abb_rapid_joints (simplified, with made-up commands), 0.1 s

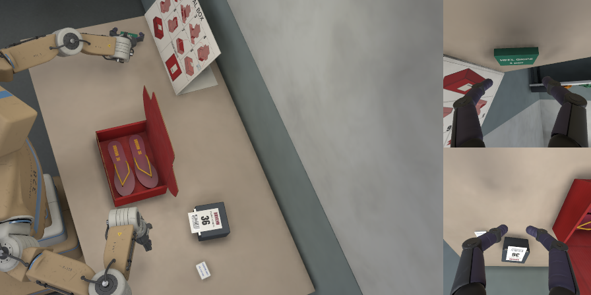R joints 120 43 -117 123 -70 -1 77, 397 -284 154, 25 0 -97, -1 100 0, 32, tips 0 -25 146, 0 24 146. L joints 83 25 -123 39 -57 -33 88, 568 581 58, 33 75 -57, -91 40 0, 89, tips 0 53 146, 0 -52 147. Torso joints 470. Base. Camera 234 -586 1760, 29 30 -91, 93 -32 19
T_ROB_R: MoveAbsJ [120.2,43.3,-116.9,123.3,-69.8,-1.1,77.1], v10, fine, tool0;
T_ROB_R: g_MoveTo 31.6;
T_ROB_R: Set_thumb [0.0,-24.6,145.9];
T_ROB_R: Set_index [0.0,23.6,146.3];
T_ROB_L: MoveAbsJ [82.9,25.4,-123.4,39.1,-57.1,-32.9,88.5], v10, fine, tool0;
T_ROB_L: g_MoveTo 88.7;
T_ROB_L: Set_thumb [0.0,53.2,145.8];
T_ROB_L: Set_index [0.0,-52.0,147.0];
Set_torso [469.8];
Set_base [0.0,0.0,0.0];

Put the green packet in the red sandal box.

T_ROB_R: MoveAbsJ [120.4,43.3,-116.8,123.4,-69.9,-0.9,77.2], v10, fine, tool0;
T_ROB_R: g_MoveTo 31.3;
T_ROB_R: Set_thumb [0.0,-24.7,145.9];
T_ROB_R: Set_index [0.0,23.7,146.3];
T_ROB_L: MoveAbsJ [74.6,20.7,-121.1,22.8,-48.0,-28.9,79.7], v800, fine, tool0;
T_ROB_L: Set_thumb [0.0,52.6,146.6];
T_ROB_L: Set_index [0.0,-52.3,147.0];
Set_torso [468.5];
